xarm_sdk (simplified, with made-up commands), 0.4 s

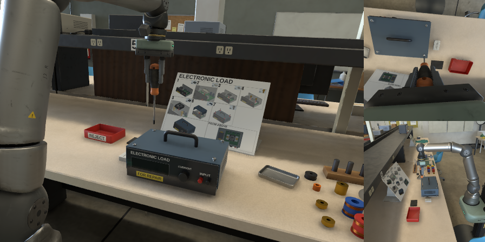R 522 -44 279, 0 0 -100, -16 99 0, 31. Base. Camera -194 -362 388, 91 28 -30, 31 -95 6
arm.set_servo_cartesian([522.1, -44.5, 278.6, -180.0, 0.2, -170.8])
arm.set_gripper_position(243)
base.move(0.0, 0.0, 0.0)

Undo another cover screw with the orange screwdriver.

arm.set_servo_cartesian([522.7, -44.9, 256.5, -180.1, -0.2, -169.5])
arm.set_gripper_position(168)
base.move(-0.1, 0.0, 0.0)
